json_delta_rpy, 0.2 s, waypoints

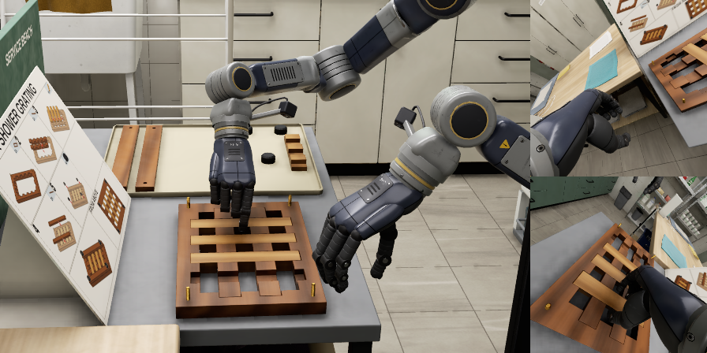R 486 -84 910, 1 -1 -100, 12 99 -1, 24, tips 15 19 124, 15 74 126, 7 43 74, -10 41 64, -22 40 58. L 418 308 1024, 0 0 -100, -100 0 0, 41, tips 15 -19 124, 21 -75 125, 4 -75 125, -12 -75 122, -27 -78 109. Base. Camera 733 1140 1545, -21 -89 -41, -98 22 2

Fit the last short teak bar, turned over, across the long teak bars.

{"right": {"position": {"x": -0.5, "y": 0.6, "z": 25.7}, "rotation": {"roll": 0.1, "pitch": 0.1, "yaw": 0.0}, "grip": 0.26, "thumb": {"thumb_x": 0.2, "thumb_y": 0.5, "thumb_z": 0.1}, "index": {"index_x": 0.0, "index_y": -0.5, "index_z": 0.0}, "middle": {"middle_x": 0.0, "middle_y": 0.0, "middle_z": -0.2}, "ring": {"ring_x": 0.0, "ring_y": 0.0, "ring_z": 1.1}, "little": {"little_x": 0.0, "little_y": 0.0, "little_z": 1.5}}, "left": {"position": {"x": 0.1, "y": -0.3, "z": 0.2}, "rotation": {"roll": 0.0, "pitch": -0.1, "yaw": 0.0}, "thumb": {"thumb_x": 0.1, "thumb_y": 0.3, "thumb_z": 0.0}, "index": {"index_x": 0.0, "index_y": -0.5, "index_z": 0.1}, "middle": {"middle_x": 0.0, "middle_y": 0.0, "middle_z": 0.2}, "ring": {"ring_x": 0.0, "ring_y": 0.2, "ring_z": 0.0}, "little": {"little_x": 0.1, "little_y": 0.2, "little_z": 0.0}}, "base": {"forward": -0.1, "left": 0.0, "turn_left": 0.0}}
